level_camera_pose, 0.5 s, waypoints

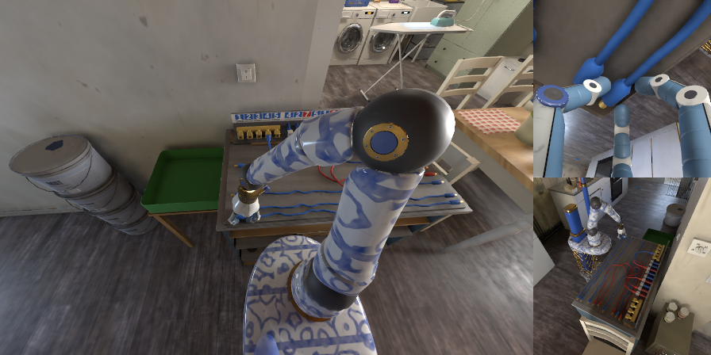R -91 619 282, -22 98 -1, 21 3 -98, 30, tips 0 -22 147, 20 12 145, -20 11 146. Base. Head -4 53. Camera 652, 0 80 60, 100 0 0
R477655320478598499521503402030t500500500i500500500m500500500 B500500500 E500500

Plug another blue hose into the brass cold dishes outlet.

R477656321478597499521504402026t500502500i498498501m502499500
